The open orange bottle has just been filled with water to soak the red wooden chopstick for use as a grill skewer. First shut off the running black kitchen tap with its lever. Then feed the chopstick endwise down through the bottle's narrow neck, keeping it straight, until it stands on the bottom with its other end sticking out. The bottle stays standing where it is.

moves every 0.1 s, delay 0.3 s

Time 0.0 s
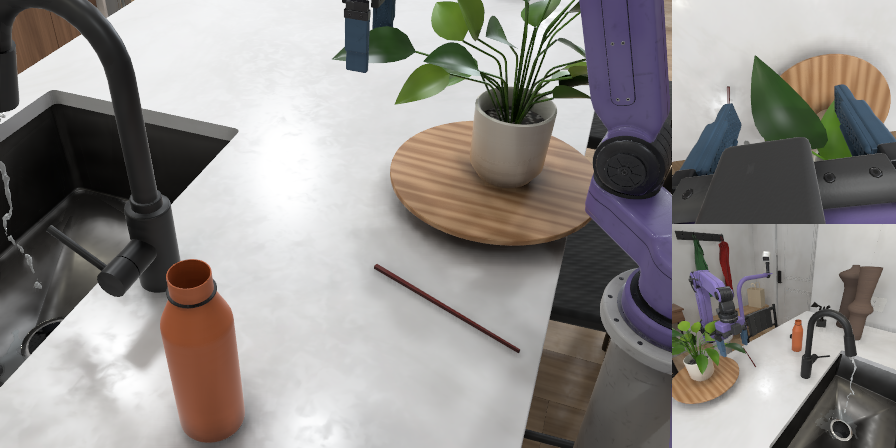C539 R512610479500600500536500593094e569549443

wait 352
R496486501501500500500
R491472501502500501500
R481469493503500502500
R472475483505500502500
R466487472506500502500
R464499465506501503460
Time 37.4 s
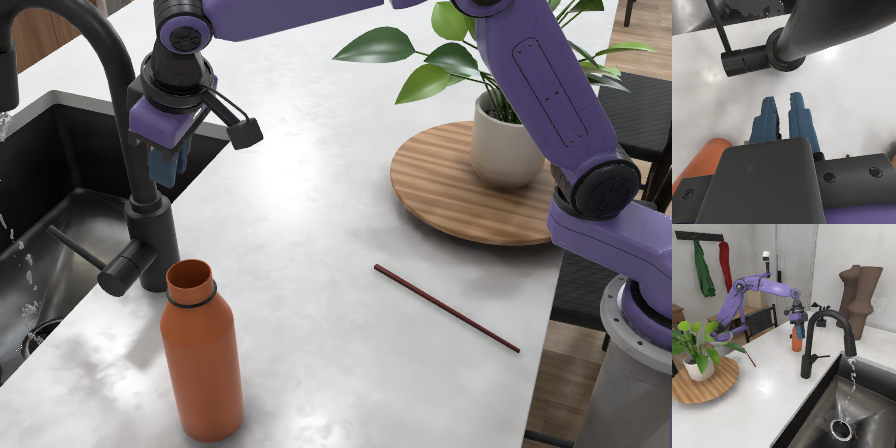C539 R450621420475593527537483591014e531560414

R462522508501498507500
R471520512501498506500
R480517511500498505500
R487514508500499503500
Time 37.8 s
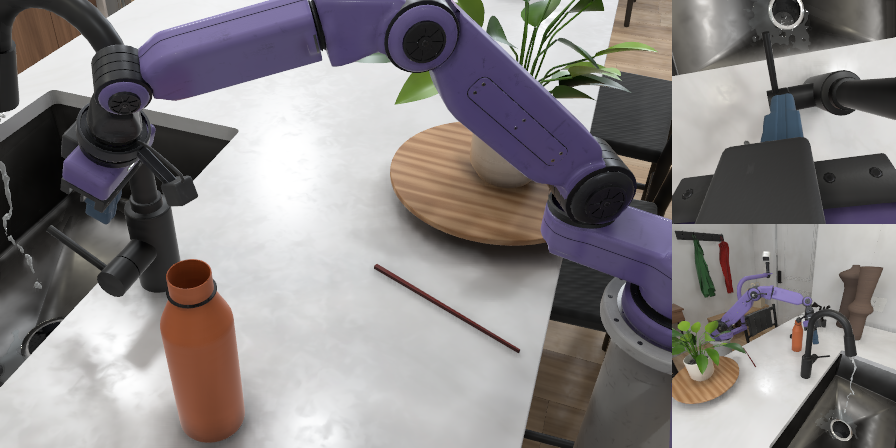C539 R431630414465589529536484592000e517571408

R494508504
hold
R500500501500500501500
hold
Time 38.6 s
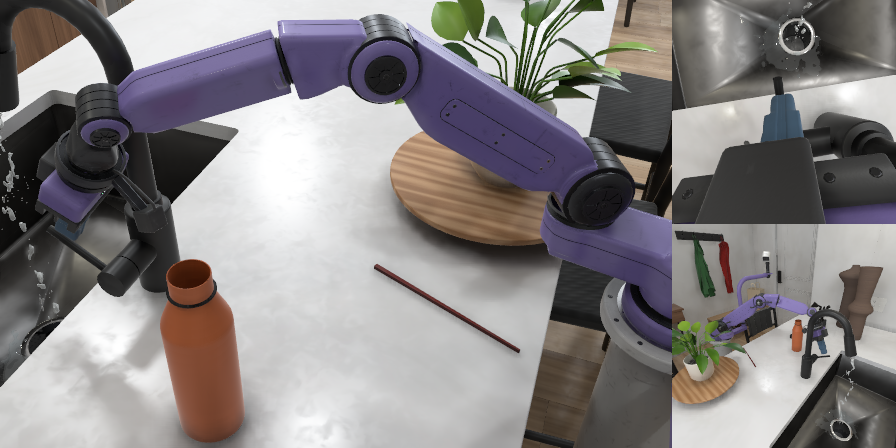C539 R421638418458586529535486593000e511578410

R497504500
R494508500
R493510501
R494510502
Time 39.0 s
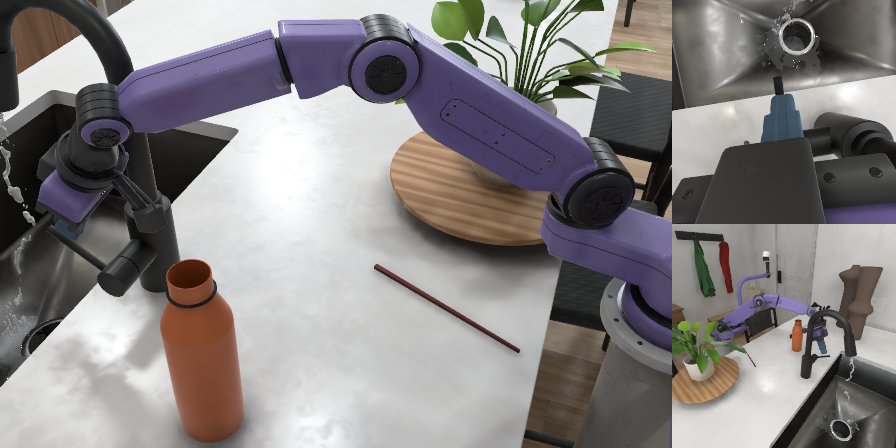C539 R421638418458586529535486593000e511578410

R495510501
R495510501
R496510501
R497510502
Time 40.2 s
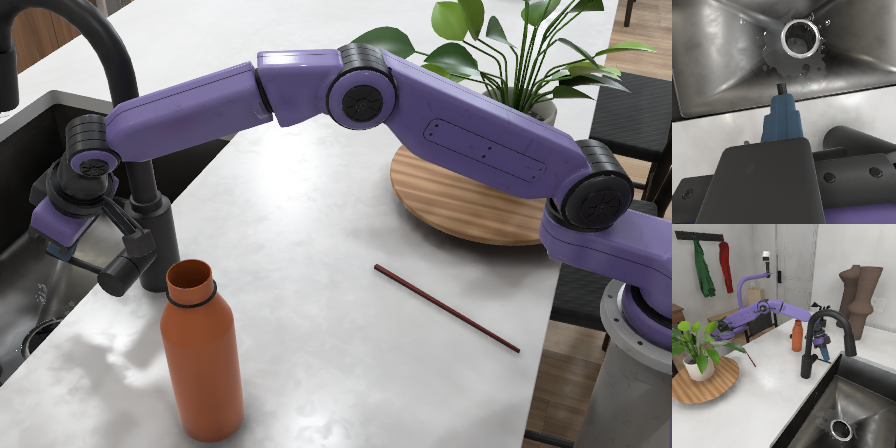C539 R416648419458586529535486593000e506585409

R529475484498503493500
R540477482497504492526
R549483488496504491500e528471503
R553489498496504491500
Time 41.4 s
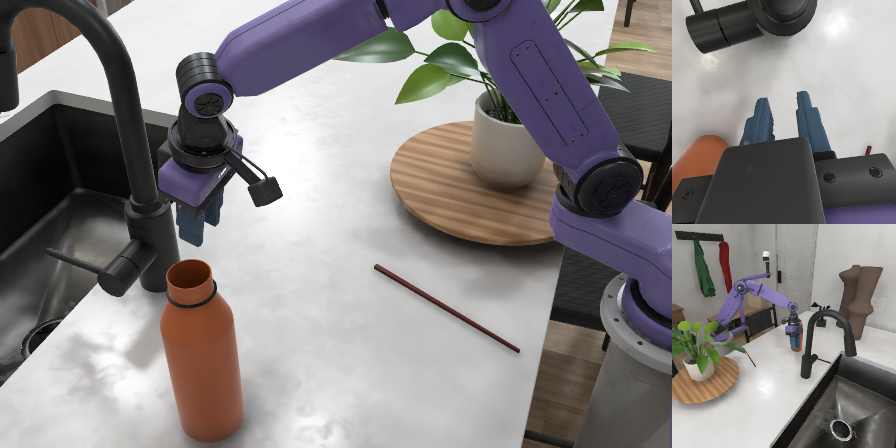C539 R463639420485596522544487589026e534559416

R547519519495506496500
R547521517494507496500
R546523516494508497500
R544524514494508498500
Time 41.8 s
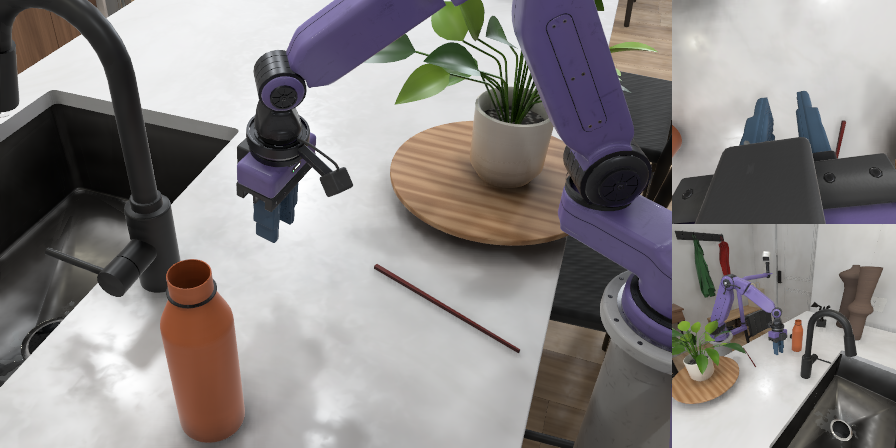C539 R484646429493598516550490586026e545554423

R538524511494508498500
R529523508494508498500
R518521505496506499500
R510517503497504500500
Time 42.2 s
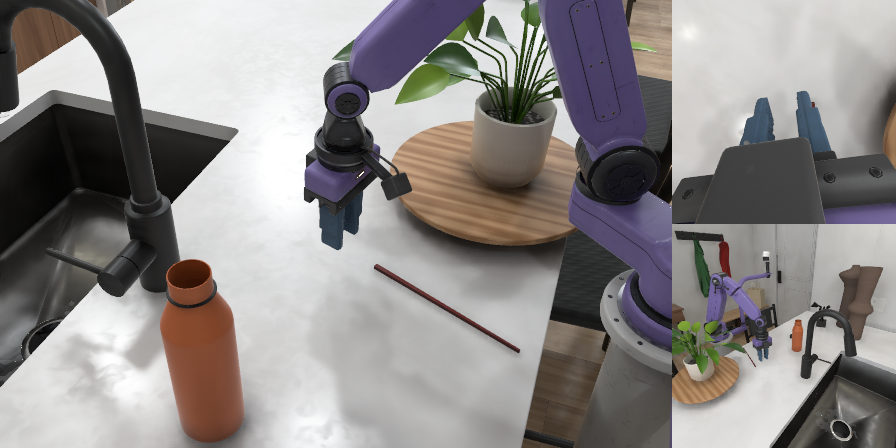C539 R504656436498600507559495580026e554552429

R504509500
R502503500
R500500500
hold
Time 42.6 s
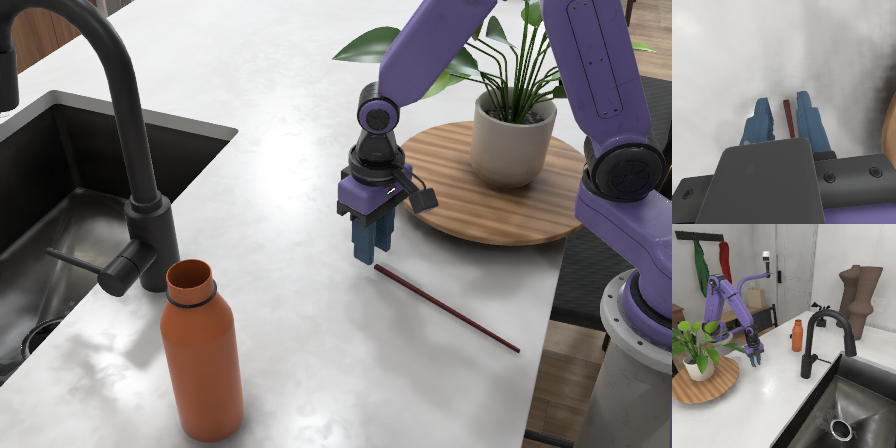C539 R513665438500600500566500575026e553553433

hold
hold
R499506500
R499512499500501500500
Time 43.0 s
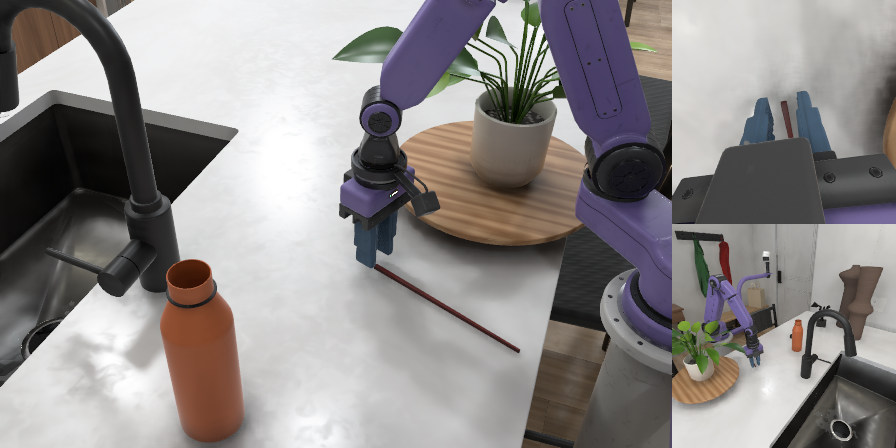C539 R514666438500600500567500574026e552553433

R500511499
R499507500500500500500
R500504500
hold
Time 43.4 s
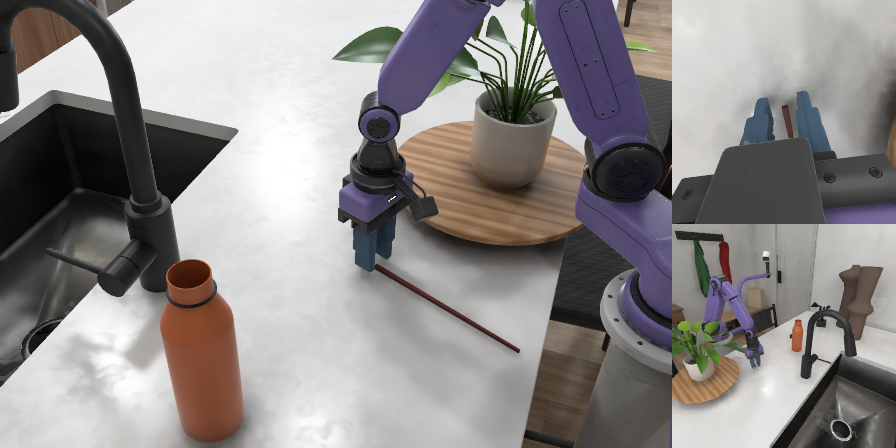C539 R513668438500600500567500574026e550555433

hold
R500500500500500500474
hold
hold
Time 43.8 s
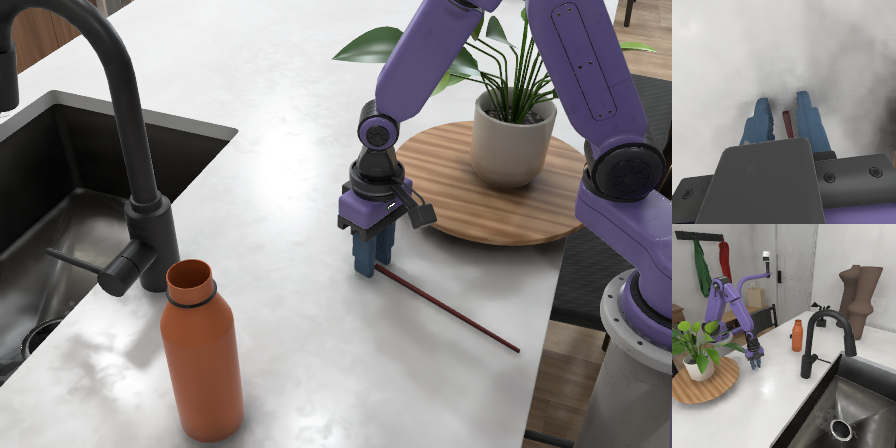C539 R513670438500600500567500574026e548556434

hold
hold
hold
hold
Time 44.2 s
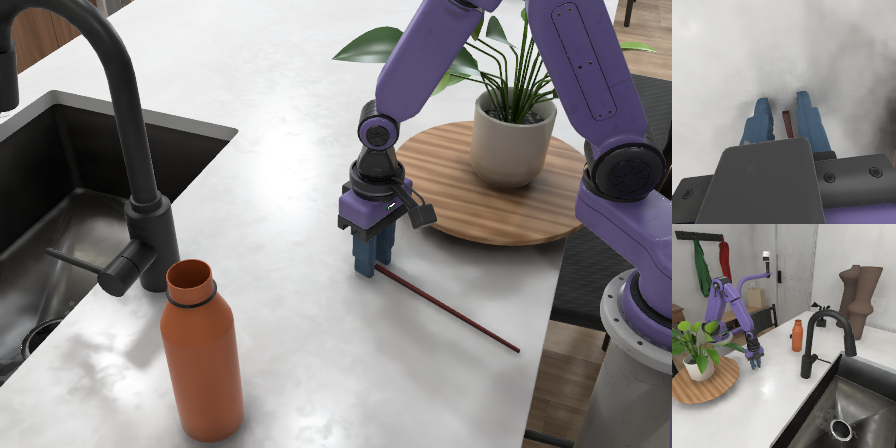C539 R513670438500600500567500574026e548556434

hold
R497487497503500503500
R493472494506500506500e528487490
R489461488508499509500
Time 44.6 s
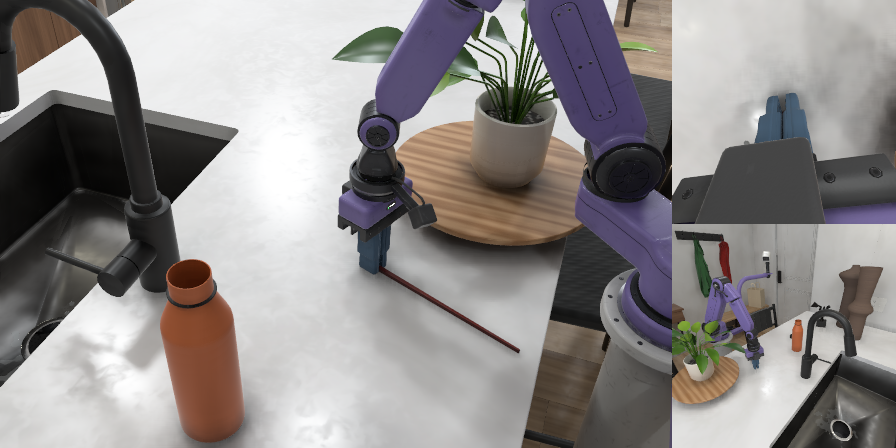C539 R513670438500600500567500574006e548556434

R486455483510499511500
R483453479511499512500
R482453477511499512500
R481454476511499512500
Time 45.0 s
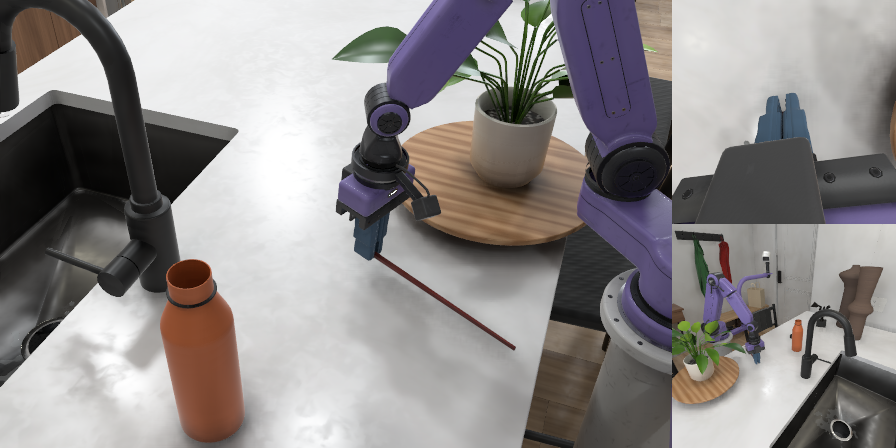C539 R510659435491599508567500574006e558551430

R481455475511500512500
R481454474511500513500
R481454474512499513500
R480454474513499513500
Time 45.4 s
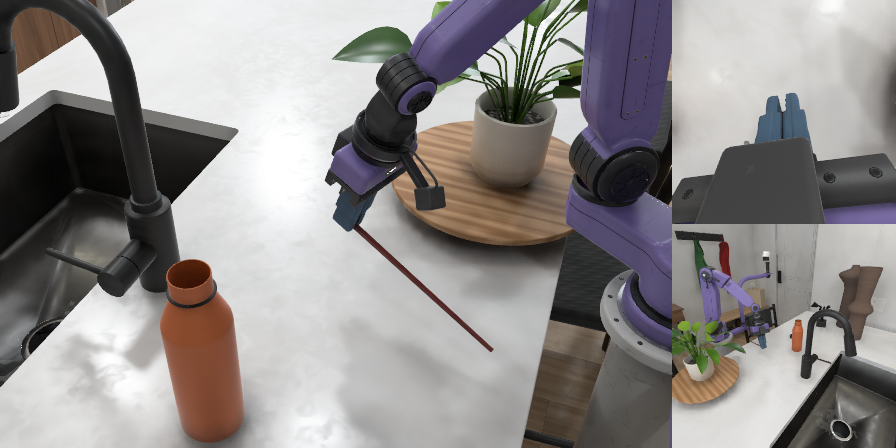C539 R503639426473593524566500576006e572546424

R480454473513500514500
R480454473512500514500
R479453473512499514500
R479453473512499513500
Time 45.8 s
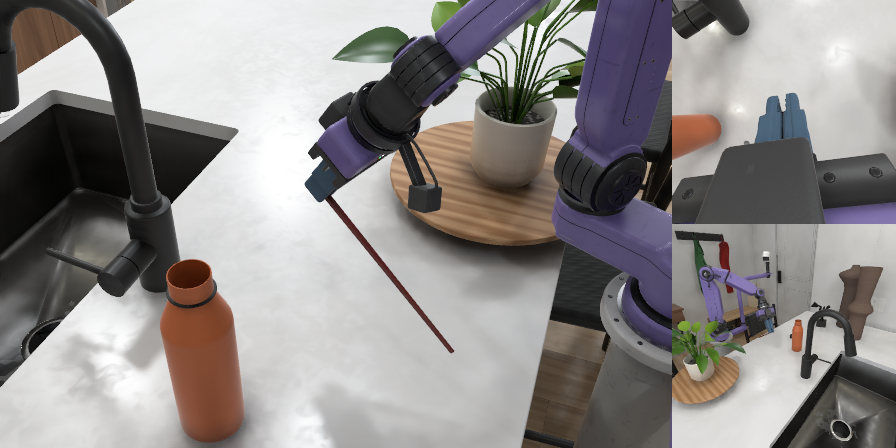C539 R495618414455580539565499576006e574546422

R479454473512500513500
R479454473512500513500
R479453473512500513500
R478453472512499514500
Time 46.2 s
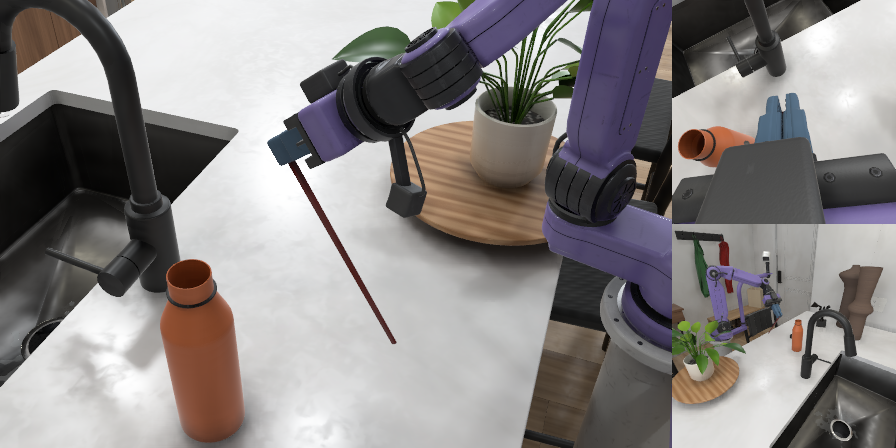C539 R486597402440561551565500576006e570546416

R478454472512499514500
R479455472513500514500
R480456472513500514500
R483464476512500513500
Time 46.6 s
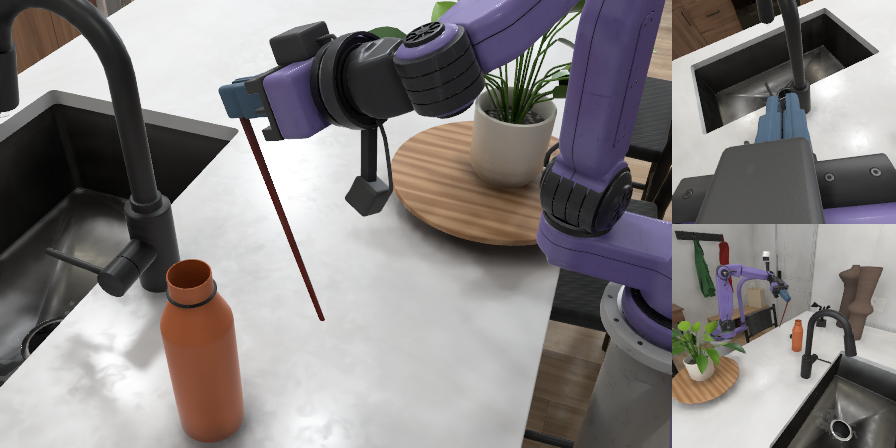C539 R477577390430539560565500576006e563546405

R487473482510500511500
R491484488508499508500
R494493493505499506500
R497498496
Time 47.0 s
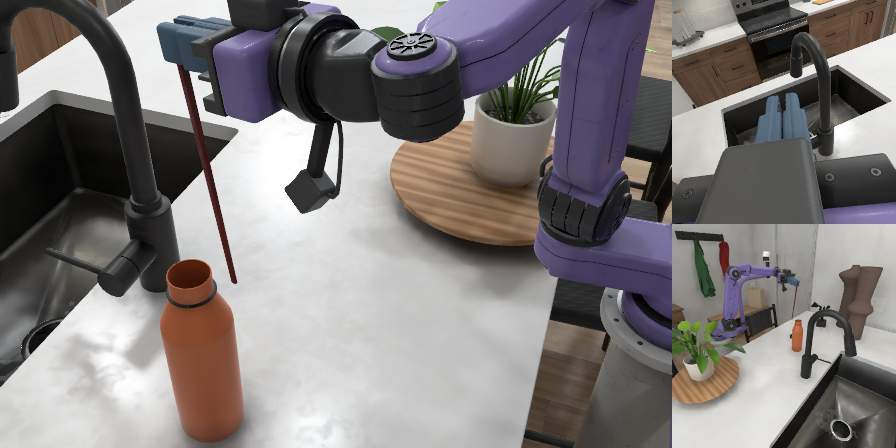C539 R469558379424513564565500576006e555548394

R499499499501500501500
R500500500
hold
R500502500
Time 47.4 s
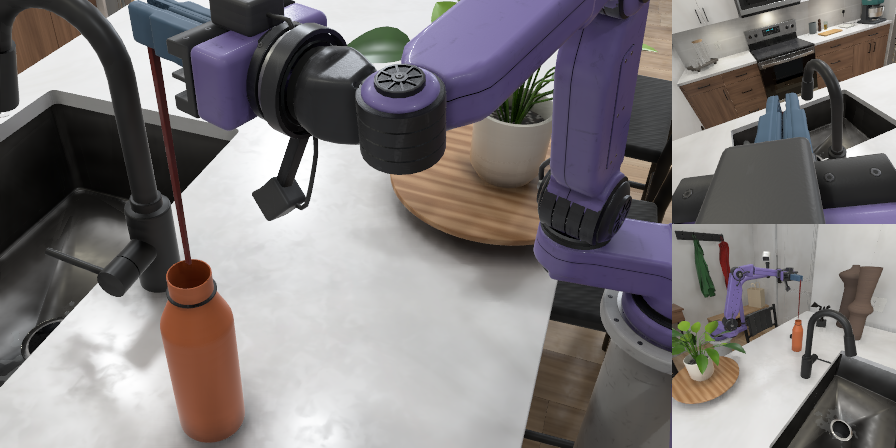C539 R466553375423500564564500577006e553549390

R499509500
R499518500501500500500
R500527500
R500533501
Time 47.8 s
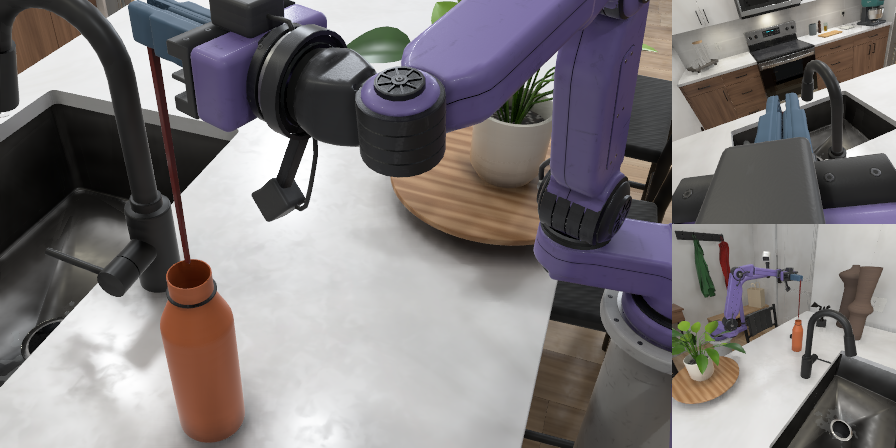C539 R466554375423500564564500577006e553549390

R500537500
R500539500e492508495
R500540500
R500540500
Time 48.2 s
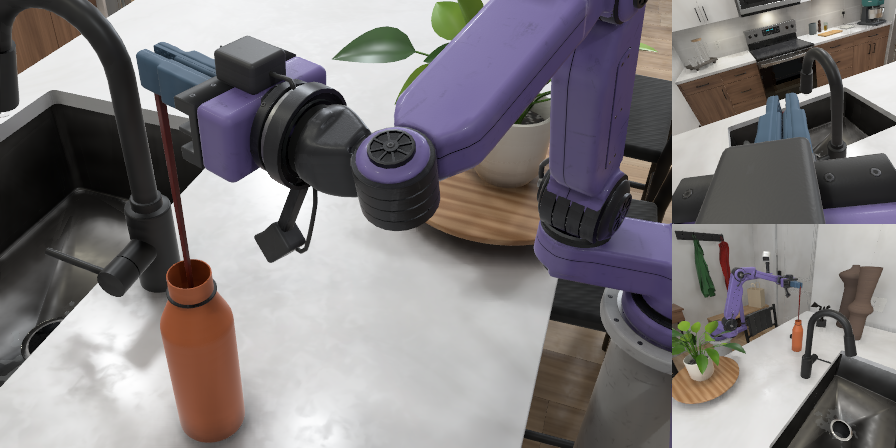C539 R466565375423499564564499577006e552550389

R500540500
R500540500
R500540500
R500539500
